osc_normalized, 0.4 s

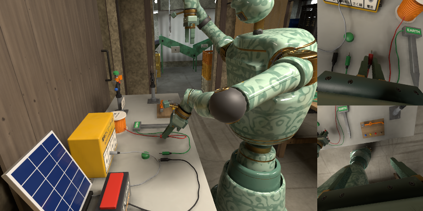R 308 -273 433, 0 0 -100, 0 -100 0, 110. L 493 65 59, 56 -12 -82, -20 -98 1, 13. Base. Camera 571 813 499, -7 -93 -37, -100 9 -4

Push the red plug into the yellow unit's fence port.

[0.000, 0.000, 0.000, 0.000, 0.000, 0.000, -1.00, 0.531, 0.216, 0.056, 0.013, -0.007, 0.133, 1.00, 0.000, 0.000, 0.000]
